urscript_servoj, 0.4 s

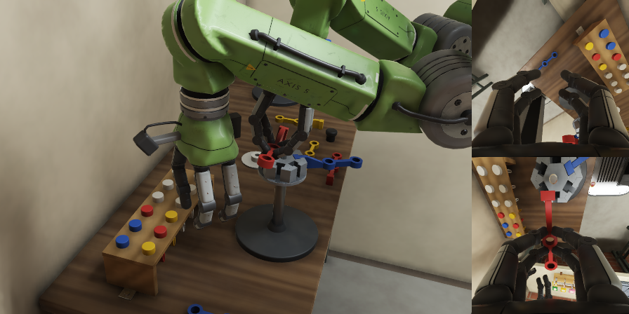R joints -46 -10 66 64 130 136 -4, 405 147 254, 15 17 -97, -99 2 -15, 2, tips 18 -10 146, 18 8 147, -18 9 146, -18 -9 146. L joints 17 -24 88 47 123 144 -119, 462 317 237, 0 0 -100, 71 -71 0, 30, tips 18 23 146, 18 -23 147, -18 -23 147, -18 23 147. Torso joints 802. Base. Camera 272 814 647, 24 -82 -52, -95 -30 3
servoj([-0.8113, -0.1731, 1.1451, 1.1250, 2.2606, 2.3684, -0.0676]) # right
rq_move(251) # right
set_thumb([0.018, -0.010, 0.146]) # right
set_index([0.018, 0.008, 0.147]) # right
set_middle([-0.018, 0.009, 0.146]) # right
set_ring([-0.018, -0.009, 0.146]) # right
servoj([0.2995, -0.4123, 1.5327, 0.8193, 2.1489, 2.5112, -2.0795]) # left
rq_move(195) # left
set_thumb([0.018, 0.023, 0.146]) # left
set_index([0.018, -0.023, 0.147]) # left
set_middle([-0.018, -0.023, 0.147]) # left
set_ring([-0.018, 0.023, 0.147]) # left
set_torso([0.802])
set_base([0.000, 0.000, 0.0000])

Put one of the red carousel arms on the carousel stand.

servoj([-0.8286, -0.1563, 1.0257, 1.1655, 2.3391, 2.2445, 0.0487]) # right
rq_move(255) # right
set_thumb([0.018, 0.006, 0.138]) # right
set_index([0.018, -0.015, 0.134]) # right
set_middle([-0.018, -0.013, 0.134]) # right
set_ring([-0.018, 0.012, 0.135]) # right
set_index([0.018, -0.023, 0.146]) # left
set_middle([-0.018, -0.023, 0.146]) # left
set_ring([-0.018, 0.023, 0.146]) # left
